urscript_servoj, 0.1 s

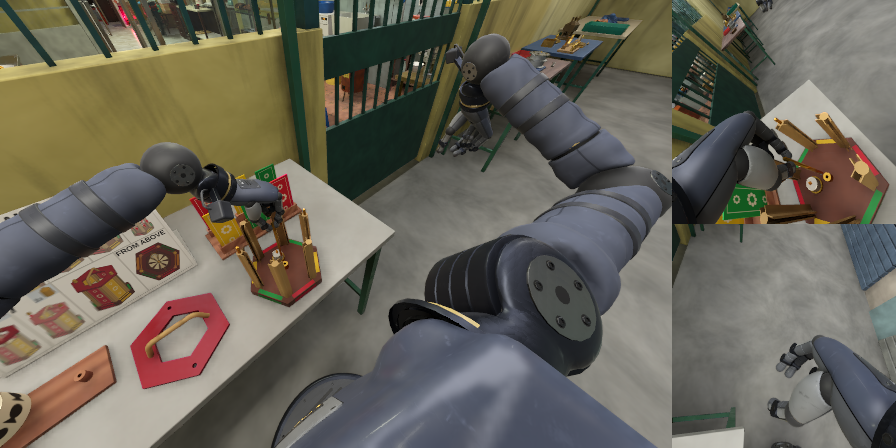R joints 113 104 -89 103 64 -113 108, 318 -642 277, 26 16 -95, -41 -88 -26, 36, tips 15 21 124, 24 72 125, 6 72 125, -10 40 66, -21 39 60. L joints 88 7 -85 87 95 -58 -12, 458 -166 210, 0 -2 -100, 1 100 -2, 0, tips 15 -38 124, 17 -56 125, 6 -43 71, -10 -40 63, -21 -40 57. Torso joints 647. Base. Camera 109 -52 595, 49 -44 -75, -66 -75 0
servoj([1.9726, 1.8203, -1.5592, 1.8026, 1.1168, -1.9758, 1.8806]) # right
rq_move(158) # right
set_thumb([0.015, 0.021, 0.124]) # right
set_index([0.024, 0.072, 0.125]) # right
set_middle([0.006, 0.072, 0.125]) # right
set_ring([-0.010, 0.040, 0.066]) # right
set_little([-0.021, 0.039, 0.060]) # right
servoj([1.5326, 0.1169, -1.4749, 1.5185, 1.6575, -1.0038, -0.2107]) # left
rq_move(255) # left
set_thumb([0.015, -0.038, 0.124]) # left
set_index([0.017, -0.056, 0.125]) # left
set_middle([0.006, -0.043, 0.071]) # left
set_ring([-0.010, -0.040, 0.063]) # left
set_little([-0.021, -0.040, 0.057]) # left
set_torso([0.647])
set_base([0.000, 0.000, 0.0000])

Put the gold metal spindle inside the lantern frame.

set_index([0.024, 0.073, 0.125]) # right
servoj([1.5198, 0.1128, -1.4807, 1.5071, 1.6507, -0.9967, -0.2216]) # left
set_thumb([0.016, -0.041, 0.123]) # left
set_index([0.017, -0.053, 0.124]) # left
set_little([-0.021, -0.040, 0.056]) # left
set_base([0.000, 0.000, 0.0001])
